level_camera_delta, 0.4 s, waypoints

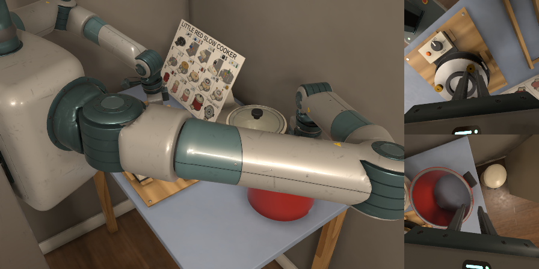R 246 780 750, 0 100 0, 17 0 -99, 38. L -159 864 1073, 7 100 2, -17 0 99, 20. Base. Camera 961, -1 64 77, 100 2 0

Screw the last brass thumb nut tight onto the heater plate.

R499500500 L486503498498457508513 B500500500
